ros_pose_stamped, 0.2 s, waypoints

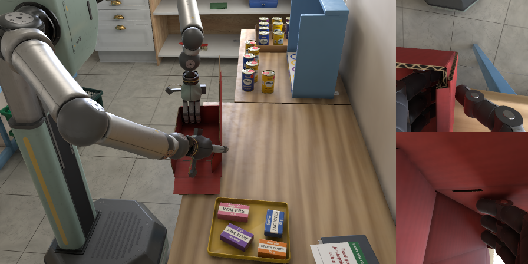R 534 -76 837, 40 72 -58, -92 35 -20, 51, tips 0 -39 145, 23 25 143, 0 30 147, -23 30 147. L 432 133 828, 0 -1 -100, -7 100 -1, 7, tips 0 0 142, 23 -25 146, 0 -25 146, -23 -25 144. Base. Camera 647 -1094 1642, -13 80 -58, 99 12 -5
right_pose: {position: {x: 0.5340, y: -0.0763, z: 0.8373}, orientation: {x: -0.541, y: 0.704, z: 0.184, w: 0.422}}
right_gripper: {position: 0.0508}
right_thumb: {thumb_x: 0.0000, thumb_y: -0.0386, thumb_z: 0.1452}
right_index: {index_x: 0.0230, index_y: 0.0251, index_z: 0.1429}
right_middle: {middle_x: 0.0000, middle_y: 0.0299, middle_z: 0.1471}
right_ring: {ring_x: -0.0230, ring_y: 0.0299, ring_z: 0.1471}
left_pose: {position: {x: 0.4324, y: 0.1329, z: 0.8276}, orientation: {x: 0.035, y: -0.999, z: 0.006, w: 0.002}}
left_gripper: {position: 0.0073}
left_thumb: {thumb_x: 0.0000, thumb_y: -0.0002, thumb_z: 0.1421}
left_index: {index_x: 0.0230, index_y: -0.0251, index_z: 0.1463}
left_middle: {middle_x: 0.0000, middle_y: -0.0252, middle_z: 0.1463}
left_ring: {ring_x: -0.0230, ring_y: -0.0254, ring_z: 0.1444}
base: {forward: 0.0000, left: 0.0000, turn_left: 0.000}

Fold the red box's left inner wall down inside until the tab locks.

right_pose: {position: {x: 0.5334, y: -0.0797, z: 0.8231}, orientation: {x: -0.540, y: 0.706, z: 0.176, w: 0.422}}
right_gripper: {position: 0.0469}
right_thumb: {thumb_x: 0.0000, thumb_y: -0.0343, thumb_z: 0.1448}
right_index: {index_x: 0.0230, index_y: 0.0298, index_z: 0.1462}
right_middle: {middle_x: 0.0000, middle_y: 0.0298, middle_z: 0.1471}
right_ring: {ring_x: -0.0230, ring_y: 0.0298, ring_z: 0.1471}
left_pose: {position: {x: 0.4354, y: 0.1272, z: 0.8377}, orientation: {x: 0.035, y: -0.999, z: 0.008, w: 0.002}}
left_gripper: {position: 0.0088}
left_thumb: {thumb_x: 0.0000, thumb_y: 0.0009, thumb_z: 0.1415}
left_index: {index_x: 0.0230, index_y: -0.0272, index_z: 0.1454}
left_middle: {middle_x: 0.0000, middle_y: -0.0272, middle_z: 0.1453}
left_ring: {ring_x: -0.0230, ring_y: -0.0274, ring_z: 0.1444}
base: {forward: 0.0001, left: -0.0001, turn_left: 0.000}
